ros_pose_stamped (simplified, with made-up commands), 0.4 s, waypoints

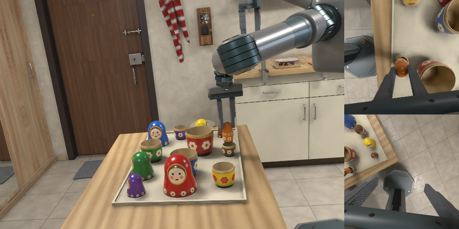R 442 12 1311, 0 0 -100, 0 -100 0, 128. L 349 413 998, 0 0 -100, 72 69 0, 33. Base. Camera -365 1520 1461, 64 -71 -29, -76 -64 -11
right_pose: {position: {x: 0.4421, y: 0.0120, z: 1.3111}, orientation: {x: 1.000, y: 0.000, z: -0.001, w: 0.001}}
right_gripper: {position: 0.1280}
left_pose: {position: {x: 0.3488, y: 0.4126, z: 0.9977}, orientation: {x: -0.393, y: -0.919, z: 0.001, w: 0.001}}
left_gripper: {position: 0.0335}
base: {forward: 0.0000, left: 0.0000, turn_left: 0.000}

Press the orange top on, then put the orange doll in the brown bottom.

right_pose: {position: {x: 0.4423, y: 0.0120, z: 1.3109}, orientation: {x: 1.000, y: 0.000, z: -0.001, w: 0.001}}
left_pose: {position: {x: 0.3503, y: 0.4112, z: 0.9441}, orientation: {x: -0.393, y: -0.919, z: 0.001, w: 0.001}}
left_gripper: {position: 0.0000}
base: {forward: 0.0001, left: -0.0001, turn_left: 0.000}
